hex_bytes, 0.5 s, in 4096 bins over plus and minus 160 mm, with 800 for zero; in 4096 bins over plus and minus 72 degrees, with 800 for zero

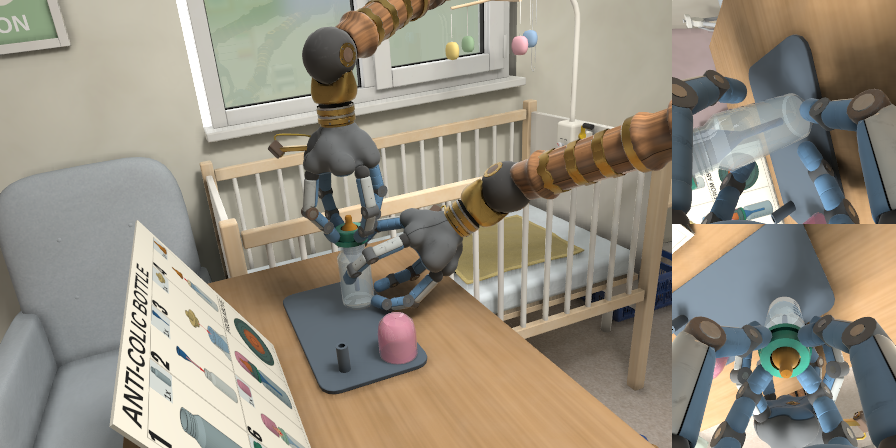R -18 340 813, 0 100 0, 85 0 53, 44, tips 0 -31 179, 33 0 178, 0 33 179, -31 0 178. L 11 449 811, -81 57 11, 50 58 64, 78, tips 0 35 179, 62 0 179, 0 -62 179, -35 0 179. Camera 497, -4 38 93, 99 12 0

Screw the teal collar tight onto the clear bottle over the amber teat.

7FD806851800800800DA48008008008008008008008008008008008008007FF7F98008008009A2800800800800800800800800800800800800
